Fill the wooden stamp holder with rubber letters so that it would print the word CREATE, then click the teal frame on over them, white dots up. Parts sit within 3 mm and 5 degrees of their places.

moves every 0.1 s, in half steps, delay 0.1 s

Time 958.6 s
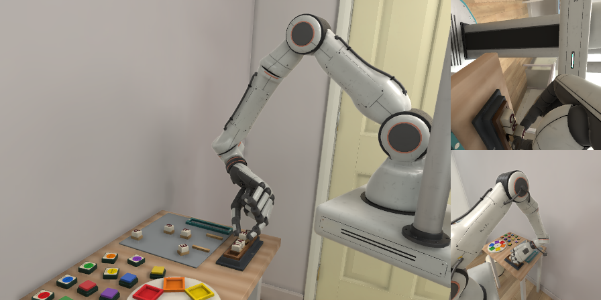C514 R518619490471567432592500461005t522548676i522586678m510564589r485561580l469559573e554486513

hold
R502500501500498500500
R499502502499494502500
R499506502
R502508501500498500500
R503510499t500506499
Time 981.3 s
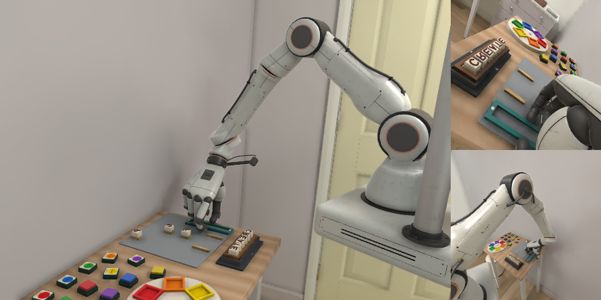C514 R492632522499600501457500410016t524540654i524595656m509562594r486558584l470558576e555488517

R503484499i501496499m500501502r500501501l500499501
R503480499m500500502
R503480499t501503499r500500501l501500501
R503480499
R502476501
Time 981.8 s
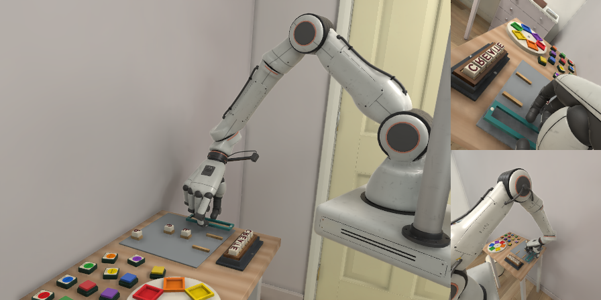C514 R492628522499600501457500410017t524540654i525593656m509562596r486559585l469557577e557486516

R502470501
R504470498498494499500
R506472494498488499500
R507472492500478500500
R510474487500470500500
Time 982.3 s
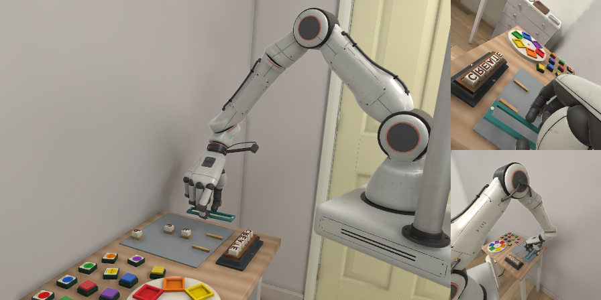C514 R493621522499600500463500407016t525540654i525594656m509562596r486559585l470557577e559482514

R512484479500466500500
R514492476500464500500
R519496472501464498500
R523498470499466497500
R525498466498464499500
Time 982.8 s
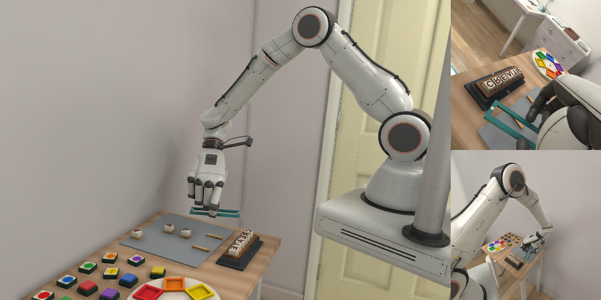C514 R497618516499600501496501400016t525540654i525594656m509562596r486559585l470557577e557482511

R524498463498464499500
R526500462500466500500
R524500463500466500500
R524498463500466500500
R524498463499466497500
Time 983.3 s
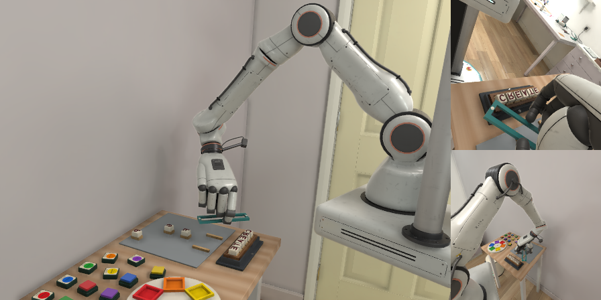C514 R503618506498600501529501404016t525540654i525594656m509562596r486559585l470557577e555481505

R524498463499464497500
R524498463500464500500
R527498463500466500500
R527498463498466499500
R523498465498464499500
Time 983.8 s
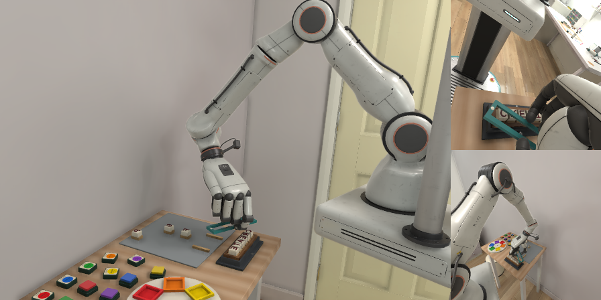C514 R509618495499600501559501419016t525540654i525594656m509562596r486559585l470557577e554479497

R522498467500464500500
R522498471500466500500
R519500476500466500500
R514502481500466500500
R512506484501466498500
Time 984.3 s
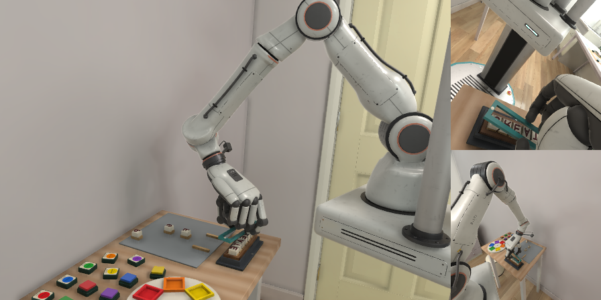C514 R514619487498600500583501444016t525540654i525594656m509562596r486559585l470557577e553478489

R508508491501476498500
R506508494498486499500
R504508498
R503508499500498500500
hold
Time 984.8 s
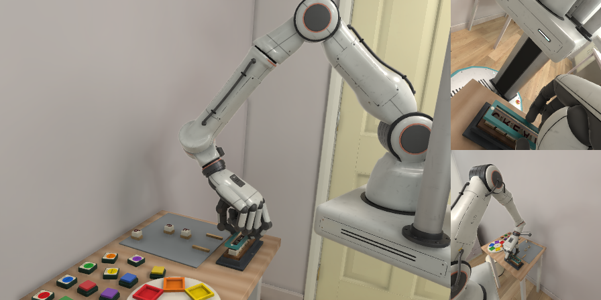C514 R515621485499600500591501458016t525540654i525594656m509562596r486559585l470557577e551479485

hold
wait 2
R502500501
R502502501498500499500
R502504501
R503506499
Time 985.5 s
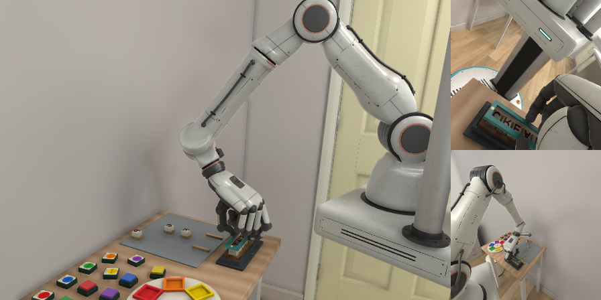C514 R515622485500600500591500459016t525540654i525594656m509562596r486559585l470557577e550480485

R503508499
R502510501
R502510501
R502508501
R503508499
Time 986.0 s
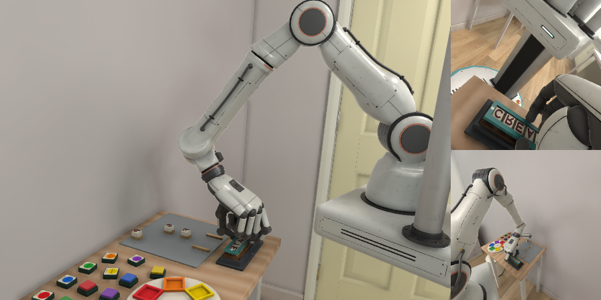C514 R515625485500600499591500459016t525540654i525594656m509562596r486559585l470557577e549482486

R503508499
hold
R502502501
hold
R502500501t501504500i500496498
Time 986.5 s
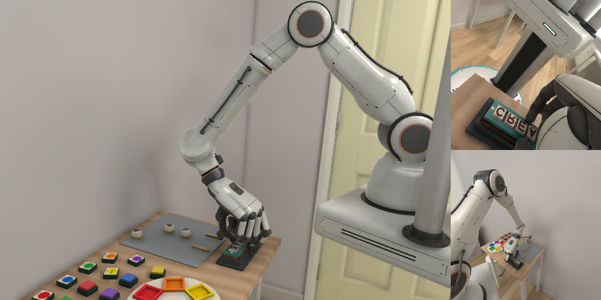C514 R515626485500600499591500459016t525540654i524593656m509562596r486559585l470557577e548483486

Ri500495498m500500499r500500499l500501499
Ri501496499
R502502501t500501500i500499500l501500500
Rt500499499i500501500m500500501r500500501l500499501
Rt500498499i500501500m500500501
Rt500498500i500502500
R502498501t500497500i500503500
R502494501
R503488499l501500500
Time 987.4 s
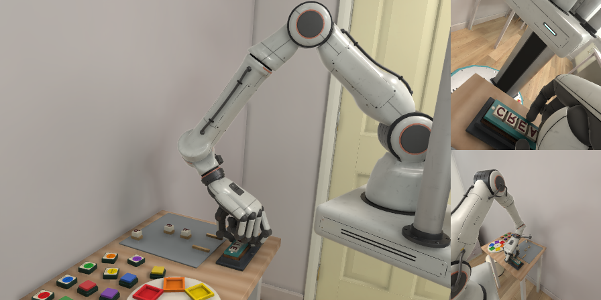C514 R515626485500600499591500459021t524537654i524597656m509562596r486559586l469557578e548483486

R503486499t500499501m500500505r500500503l501500502
R503484502502498501500m500499507
R503486502502496501500t499499501i499500501m500500507l500500502
Rm500500504r500500503l500500502
Rm500500502l500500502
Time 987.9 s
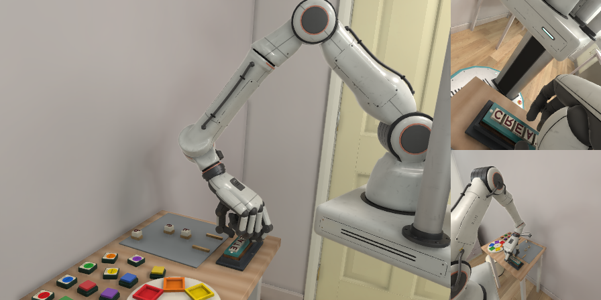C514 R515623485499600500592501460023t524535655i524598656m509562603r486559588l469557580e550480485

Rm500500502r500500503l500500502
Rm500500501r500499502l500500502
Rt501504500i501497500r500498503l501499503
Rt501506500i501495500
R504496500i501495500
Ri500495500
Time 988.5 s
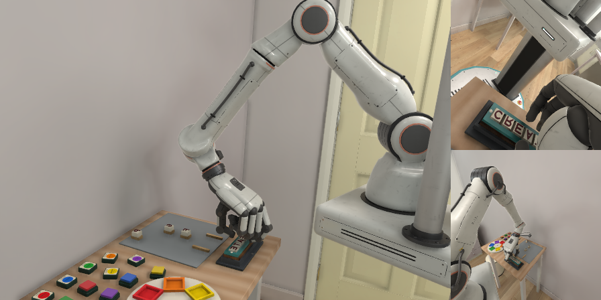C514 R515623485499600500592501460019t524538655i524595657m509562605r486557594l470556584e550480485

R502498501i500496500
Rt500501500
Rt500502500
Rt500499499i500498499
Rt500502498i501495498m500500498r500501498l500500499
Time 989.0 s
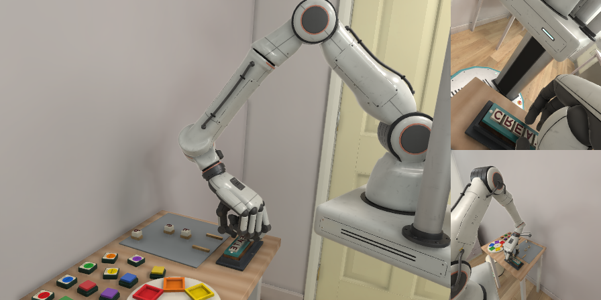C514 R515623485499600500592501460012t524542655i525590657m509562605r486557594l470556584e550480485

Rt500500499i500499500m500500501r499500500l501500500
Rt500503500i500497499m500500499r500500499l500500499
R503500499t500502501i500502501m500500502r500500501l500500501
Ri500501500
R503502499
hold
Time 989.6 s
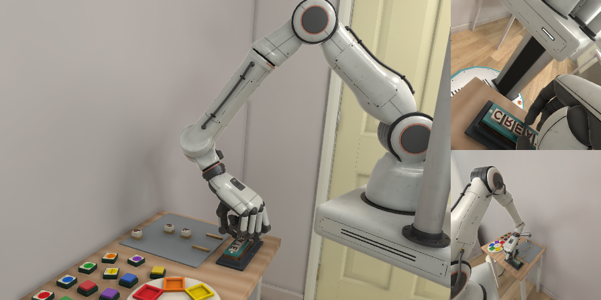C514 R516623485499600500592501460009t524544654i525589656m509561605r486557594l469556585e550480485

R502502501
R502502501
R502504501
R502506501
R503514499
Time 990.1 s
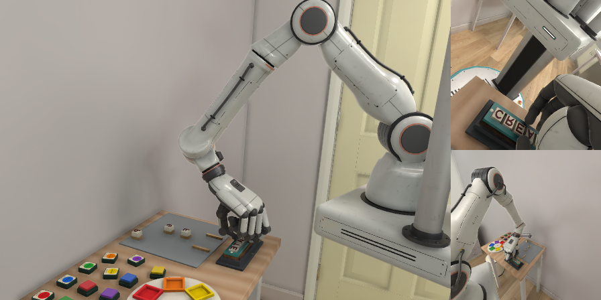C514 R515624485499600500592500460009t525544654i525589656m509561606r486557594l469556585e549481485

R503522499
R502530501t500500501i499501502
R502538501t500502501i500499502m500500498r500500499l501500499
R502540501t500505500i500496501m500500496r500500496l501500496
R502544501t501509499i501492500m500499495
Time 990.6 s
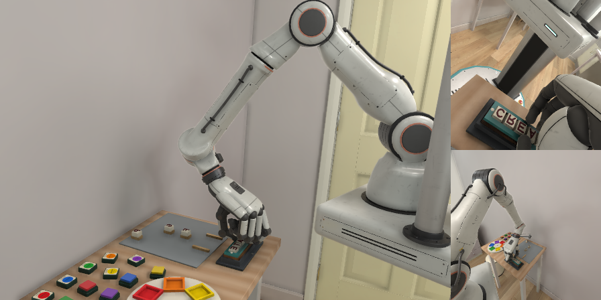C514 R515626485499600500592501460010t524545652i525590653m509561605r486557594l470556585e548482485

R503546499t501513498i501488499m500500495r500500496l501501496
R504542500t502513499m500500495r500500496l501501496
R504528500i501490501m500500495r500500496
R504510500i501491501m500500496r500501496l500501497
R504496500t502510499m500500496r500501496l500501497
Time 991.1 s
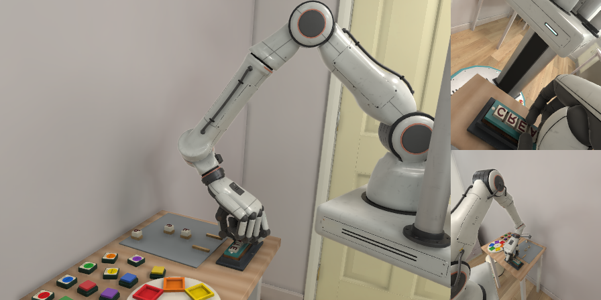C514 R515626486499600501592501460005t524548650i526586651m509561597r486557587l470557578e548483485

R504486500t502508498i501494499m500500496r500501496l500501497
R503482499t501504499i501496499m500500496r499501496l500501497
R503484499t499500500i499500500m500501496r499501496l500501497
Rt500495502i499505502r499501497
R502496501m500501503r500501503l501499502
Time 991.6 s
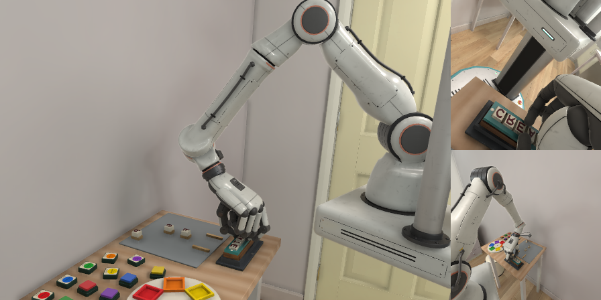C514 R515623485499600500592501460004t525548653i526585655m509562591r486558581l469559573e550480485

R502498501t500496501i500503501m500500516r500499514l501497512
hold
Ri500499500m500500509
Rm500500503r500500502
R503500499
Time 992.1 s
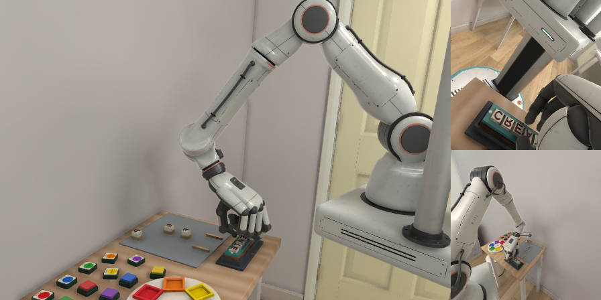C514 R515623485499600500592501460010t525544654i525590656m509562605r486557593l470556584e550480485

hold
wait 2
R503494502t500494500i499506500
R504488500t499489500i498511500
R503476499t496485509i497516509
R504464500t495486516i497517519
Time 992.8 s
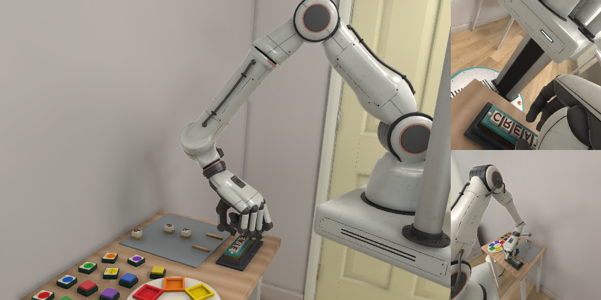C514 R516621485499600500592501460022t524536655i524598657m509561606r486557594l470556585e551479485

R507450500t499488519i499508516
R512442500
R514438499t501495506i500501503
R520438498t500499501
R520444498t499496501
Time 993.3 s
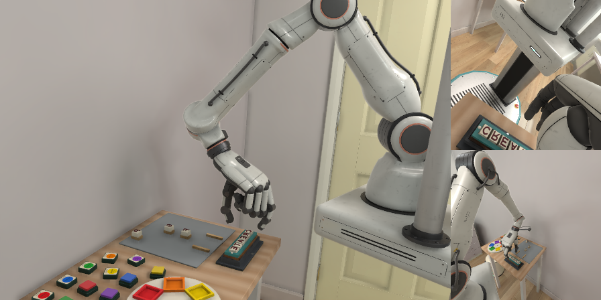C514 R518606485499600500592501460045t522520676i521611676m509561606r486557594l470556585e559472484

R520452498t500500499
R517466499
R512480500t500502500
R506492501
hold
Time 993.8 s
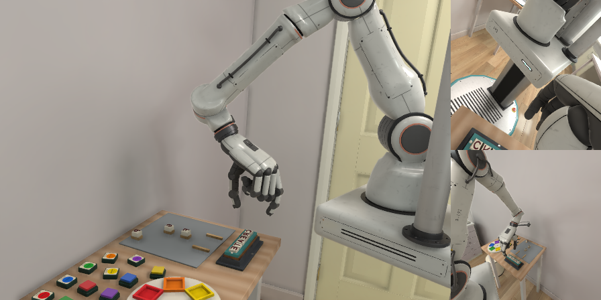C514 R522597485499600500592501460045t521520676i521612677m509561606r486557594l470556585e568466483

R502500501500500500500
hold
hold
hold
hold
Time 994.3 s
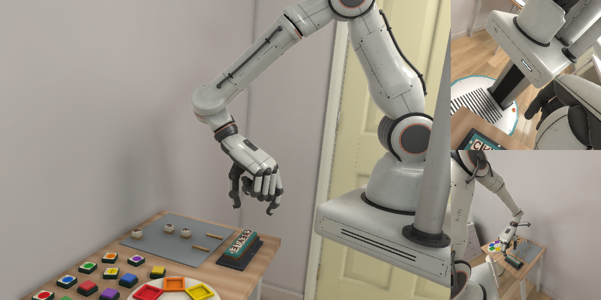C514 R522597485499600500592501460045t521521676i521612677m509561606r486557594l470556585e568466483

hold
hold
hold
hold
hold
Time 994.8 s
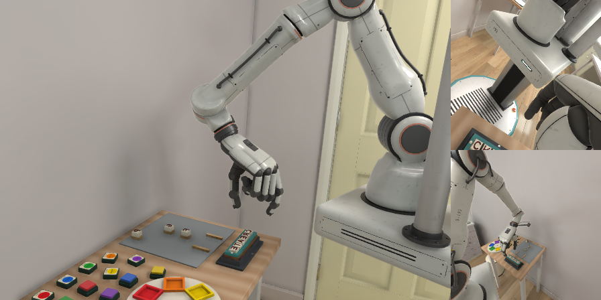C514 R522597485499600500592501460045t521521676i521612677m509561606r486557594l470556585e568466483

done
